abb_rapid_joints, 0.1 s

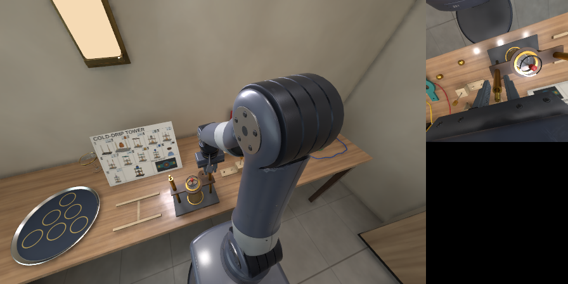R joints -4 16 113 0 52 4, 373 24 234, 0 0 -100, 0 100 0, 31. Torso joints 536. Base. Camera 17 128 803, 66 -22 -72, -31 -95 0
MoveAbsJ [-4.3,15.7,112.7,0.1,51.9,4.1], vmax, fine, tool0;
g_MoveTo 31.2;
Set_torso [535.9];
Set_base [0.0,0.0,0.0];

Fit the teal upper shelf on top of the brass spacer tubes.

MoveAbsJ [-4.3,11.9,110.1,0.1,58.0,4.1], vmax, fine, tool0;
Set_base [-0.1,0.0,0.0];
